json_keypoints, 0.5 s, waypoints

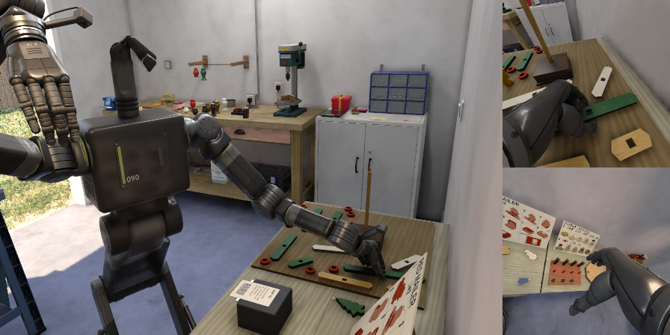R 440 -263 602, 0 0 -100, 100 0 0, 96, tips 15 -12 123, 21 106 124, 4 106 125, -13 107 122, -28 104 102. L 508 542 24, 41 28 -87, 56 -83 0, 26, tips 15 -18 124, 15 -76 126, 6 -43 74, -10 -40 66, -22 -39 60. Base. Camera 1117 -381 739, -77 55 -33, 60 80 -4
{"right": {"points": [440.5, -262.8, 722.4, 382.0, -262.8, 602.6, 498.0, -262.6, 602.1], "thumb": [14.9, -12.0, 123.1], "index": [21.1, 105.6, 124.2], "middle": [3.9, 106.3, 125.3], "ring": [-12.5, 106.7, 121.6], "little": [-28.2, 104.3, 102.2]}, "left": {"points": [458.2, 508.3, 127.8, 520.8, 522.3, 23.7, 494.9, 560.8, 23.7], "thumb": [15.3, -18.0, 124.3], "index": [15.0, -75.5, 125.5], "middle": [6.1, -43.4, 74.2], "ring": [-10.1, -40.1, 66.1], "little": [-21.5, -39.0, 59.7]}, "base": [0.0, 0.0, 0.000]}

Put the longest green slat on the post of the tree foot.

{"right": {"points": [440.9, -262.6, 722.2, 382.7, -262.6, 602.3, 498.7, -262.6, 602.1]}, "left": {"points": [458.2, 508.8, 127.6, 517.4, 527.4, 23.4, 498.5, 556.1, 23.5], "thumb": [14.6, -25.8, 124.4], "index": [15.2, -65.2, 125.6], "middle": [6.0, -43.4, 74.4], "ring": [-10.2, -39.5, 66.2], "little": [-21.2, -39.1, 59.5]}}
